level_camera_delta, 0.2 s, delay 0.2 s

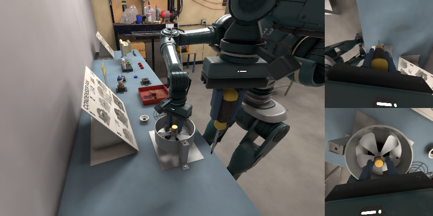R 50 409 460, -1 100 1, -82 -1 57, 37. L 136 196 268, 0 100 0, -100 0 -3, 29. Base. Camera 508, 0 56 83, 100 0 0

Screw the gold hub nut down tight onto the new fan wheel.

R499500500501388499500 L500499500500500500471 B500500500
